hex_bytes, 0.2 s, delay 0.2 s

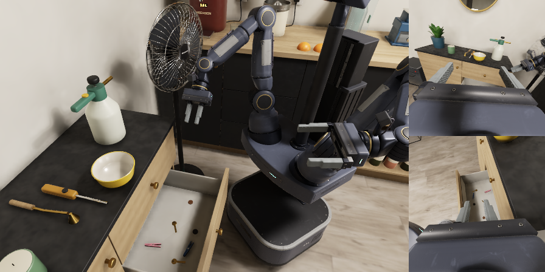R -52 608 823, -23 68 -70, -93 5 36, 32. L 256 430 480, -99 7 8, 7 -5 100, 110. Camera 1110, 0 64 77, 100 0 0

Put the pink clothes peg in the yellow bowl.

7BE824A5D7807D0821B637FC7FC807800800800000
